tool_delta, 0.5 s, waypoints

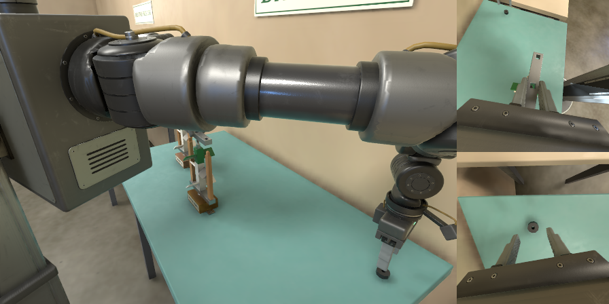R 343 467 431, 0 100 0, -73 0 -68, 55. L -99 276 724, 33 77 -55, -86 0 -52, 22. Base. Camera 531, -1 43 90, 100 2 0

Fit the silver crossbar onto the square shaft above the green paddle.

L483500521500500500496 B500500500
